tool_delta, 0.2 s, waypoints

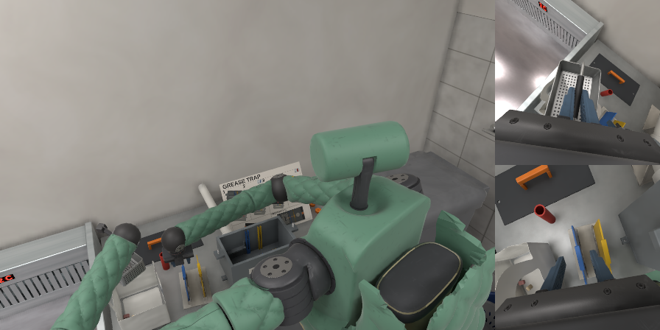R -332 1137 1003, -7 94 33, 97 -1 23, 47. L -511 957 895, -45 78 43, 64 -5 77, 12. Base. Camera 1304, -3 56 83, 100 6 0

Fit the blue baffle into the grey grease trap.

R482499536500500500500 L500500500499501499488 B500500500
